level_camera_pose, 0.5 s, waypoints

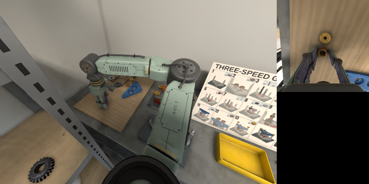R -196 458 391, 0 100 0, 27 0 96, 36. Base. Head 3 44. Camera 492, 0 69 72, 100 0 0
R451615348500600500527500596036 B500500500 E500500

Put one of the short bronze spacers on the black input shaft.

R451615348500600500527500596016
